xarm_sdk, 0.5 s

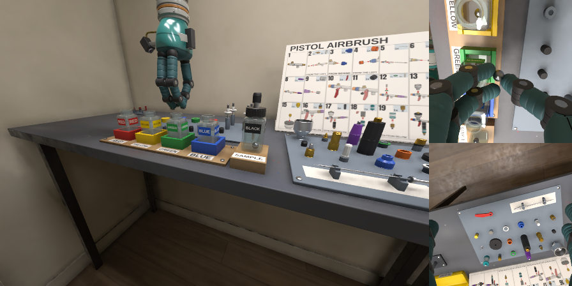R 352 -119 260, 0 0 -100, 0 100 0, 126, tips 0 -75 146, 12 74 147, -12 74 147. L 407 311 98, 0 0 -100, 98 22 0, 2, tips 0 9 146, 12 -13 148, -12 -7 146. Base. Head 34 20. Camera 169 53 122, 77 53 -35, 56 -83 0
right.set_servo_cartesian([352.3, -118.7, 259.8, -180.0, 0.0, 180.0])
right.set_gripper_position(850)
right.move_thumb(0.0, -74.9, 145.6)
right.move_index(11.5, 73.6, 146.7)
right.move_middle(-11.5, 73.6, 146.7)
left.set_servo_cartesian([407.4, 311.3, 98.1, -179.8, 0.0, 102.6])
left.set_gripper_position(15)
left.move_thumb(0.0, 9.0, 146.0)
left.move_index(11.5, -13.2, 148.2)
left.move_middle(-11.5, -7.3, 146.0)
base.move(0.0, 0.0, 0.0)
head.move(34.3, 20.2)

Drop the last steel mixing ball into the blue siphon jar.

right.set_servo_cartesian([352.3, -118.9, 259.5, -180.0, 0.0, 180.0])
left.set_servo_cartesian([394.6, 217.2, 100.4, -179.8, -0.1, 102.6])
left.set_gripper_position(3)
left.move_thumb(0.0, 5.8, 145.3)
left.move_index(11.5, -8.2, 146.6)
left.move_middle(-11.5, -7.9, 146.5)
base.move(-0.2, -0.1, 0.0)
